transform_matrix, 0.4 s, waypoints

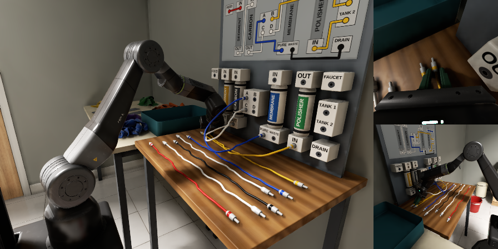R 708 217 817, 27 58 -77, 91 -41 0, 21. Base. Camera 95 -628 1171, 47 83 -29, 87 -50 -1
matrix: 0.313 0.912 0.266 0.708 0.700 -0.411 0.584 0.217 0.642 0.004 -0.767 0.817; gripper: 0.021
base: 0.000 0.000 0.000

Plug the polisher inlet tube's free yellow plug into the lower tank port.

matrix: 0.313 0.911 0.267 0.712 0.700 -0.411 0.583 0.232 0.641 0.004 -0.767 0.815
